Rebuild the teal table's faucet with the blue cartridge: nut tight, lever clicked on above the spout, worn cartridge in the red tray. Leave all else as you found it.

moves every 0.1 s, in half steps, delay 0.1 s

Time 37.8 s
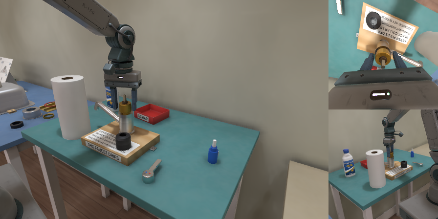C522 R466565409500600500402500521055e414467350

hold
hold
hold
R500500500500500500460
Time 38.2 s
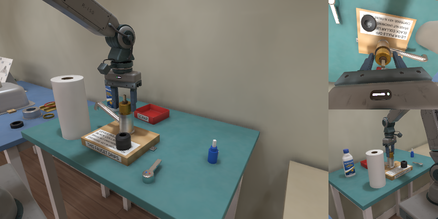C522 R466565410500600500405500533055e414467350

R500500500500500500460
R498500499500500500460
hold
R498500499500484500500
R498500499500458500500
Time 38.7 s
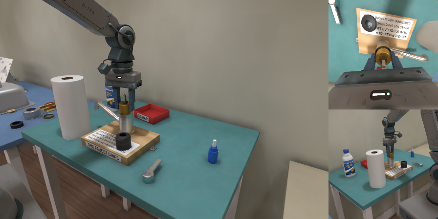C522 R466565409500600500406500533041e414467350

R498500499500428500500
R498498499500404500500
R498498499500390500500
R498498499501386498500
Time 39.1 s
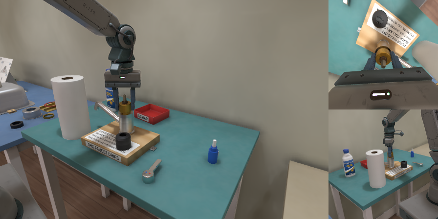C522 R466565409500600500401500485041e415467349

R498498499501386498500
R498498499501386498500
R496498500503386499500
R496498499503386499500
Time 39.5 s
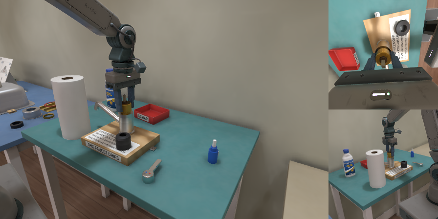C522 R467565410499600499446499416041e416467349

R496498499503384499500
R496498499503384499500
R496498499503386499500
R496498499503386499500
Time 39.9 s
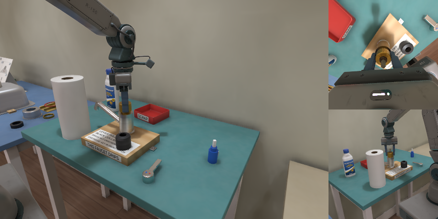C522 R467565410500600499528499404041e417467348

R496498499504386500500
R496498499504386501500
R496498499502386501500
R497498497502386501500
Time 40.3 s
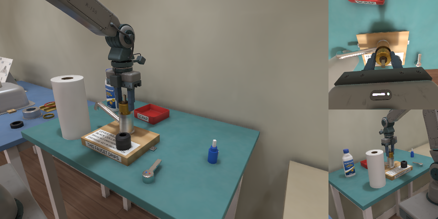C522 R467565410501600499590499457041e418467347

R497498497502386501500
R497498497502386501500
R497498497502386501500
R497496497502386501500
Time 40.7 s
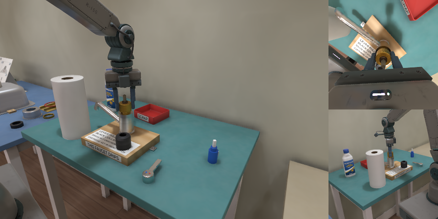C522 R466565410501600500592499539041e419467345

R499496497500386500500
R499496497500386500500
R499494497502386501500
R498494499500386500500
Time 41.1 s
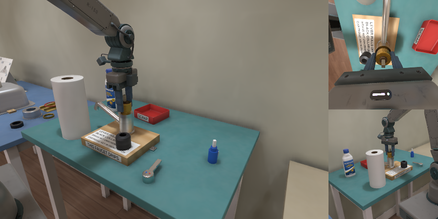C522 R466565410500600500531500595041e421467344

R498492499500396500500
R498492499500414500500
R498492499500442500500
R498492499500474500500
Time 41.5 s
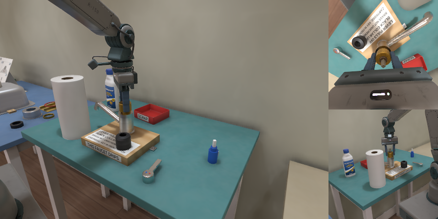C522 R466565410500600500458500591041e422467343

hold
hold
R498492499500500500514
hold
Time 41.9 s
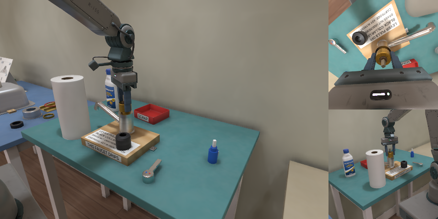C522 R466565410500600500447500585041e422467343

hold
hold
R502502501499504502500
R500502500500528500500
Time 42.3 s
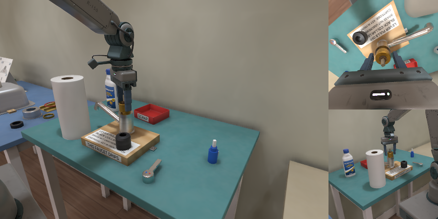C522 R466563410500600500447500585055e422467343

R500502500500558500500
R500500500500584500500
R501500498500602500500
R501500498500612500500
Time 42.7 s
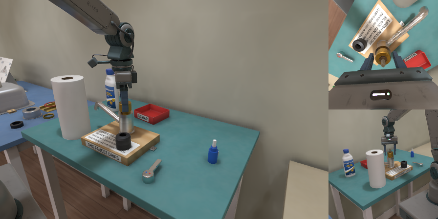C522 R466564410500600500484500599055e421467344

R500500500499614502500
R500500500499614502500
R500502500500612500500
R500500500500612500500
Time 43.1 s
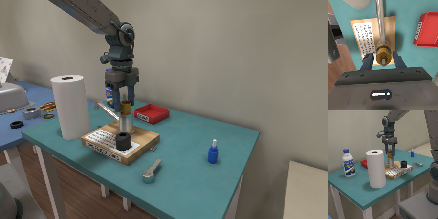C522 R466564410500600500563500578055e420467345

R500500500500614500500
R500500500499614502500
R500500500499612502500
R502500501499612502500
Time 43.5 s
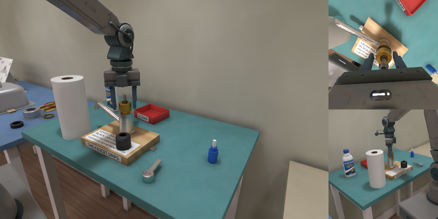C522 R466564410500600500600500504055e418467345

R500500500500614500500
R500500500500614500500
R501500498499612502500
R501502498499612502500
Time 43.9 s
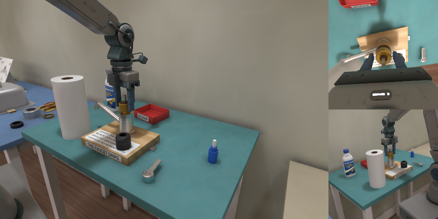C522 R466564410501600500569500428055e417467346

R500502500499614502500
R500500500500614500500
R500500500498612499500
R500500500499612502500
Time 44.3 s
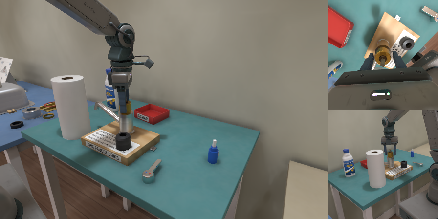C522 R466564410500600500492500400055e416467347

R500500500499614502500
R500500500500614500500
R500500500500612500500
R500500500500612500500
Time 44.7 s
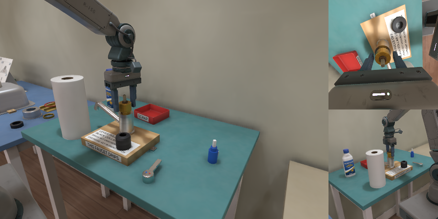C522 R466564410500600500420500440055e415467349

R500502500499610502500
R500502500499594502500
R500500500500574500500
R500500500500542500500
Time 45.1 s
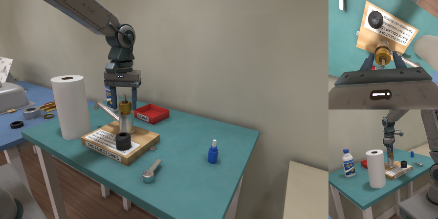C522 R466565410499600500401499515055e414467350

hold
hold
hold
R500498500500500500460
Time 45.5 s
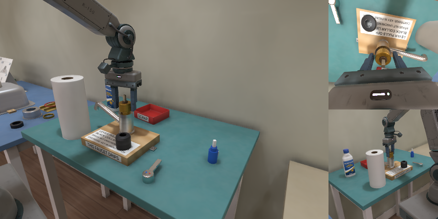C522 R466565410499600500406499533055e414467350

R500498500500500500460
R500500500500500500460
R498500499500500500490
R498500499500494500490
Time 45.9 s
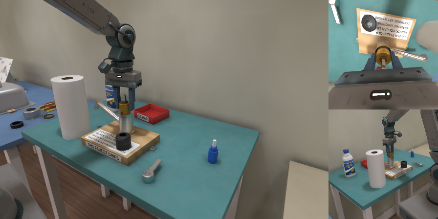C522 R466565410500600500406500533041e414467350

R498500499500470500490
R498500499500444500500
R498500499501416498500
R498500499501396498500
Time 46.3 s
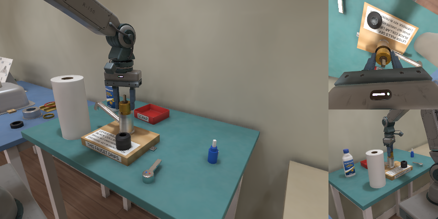C522 R466564410500600500400500505041e414467350

R498500499501388498500
R498500499501386498500
R498500499503384499500
R498500499503384499500
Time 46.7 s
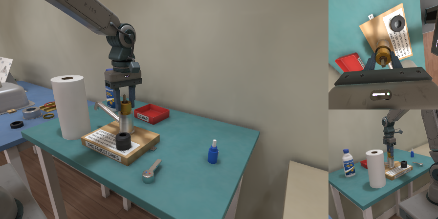C522 R467564410499600499429499429041e415467349

R496500499503386499500
R496500499503386499500
R496500499503386499500
R496500499503386499500
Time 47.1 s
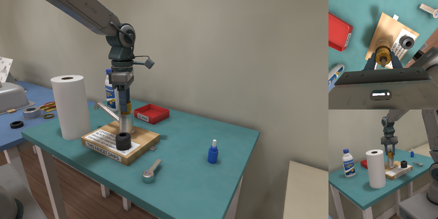C522 R467564410500600499506499400041e417467348

R496500499504386501500
R496500499504384501500
R496500499502384501500
R496500499502386501500
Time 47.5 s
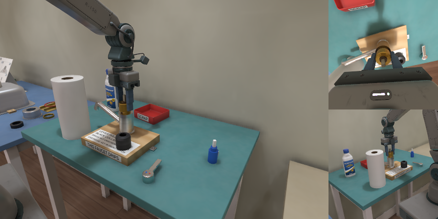C522 R467564410501600499579499439041e418467347

R496500499502386501500
R496500499502386501500
R497500497502386501500
R497498497501386503500
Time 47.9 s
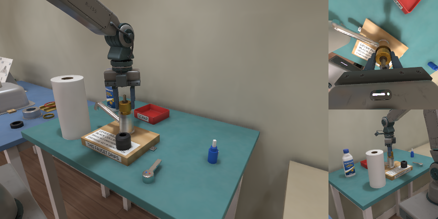C522 R466564410501600500598499519041e419467346

R497498497501386503500
R497496497501386503500
R496496499501386503500
R496496499499384502500
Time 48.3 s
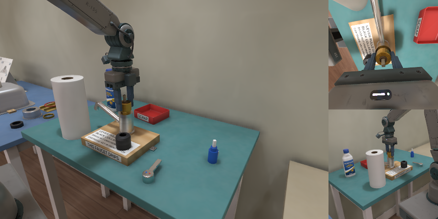C522 R466564410501600500551500586041e420467345

R498494499500384500500
R498494499500390500500
R498494499500406500500
R498494499500426500500
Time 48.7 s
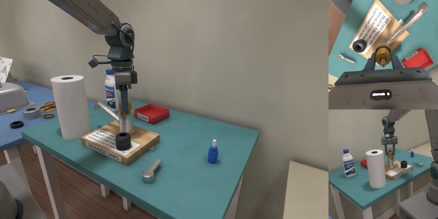C522 R466564410500600500471500596041e421467344

R498494499500458500500
R498494499500486500500
hold
hold
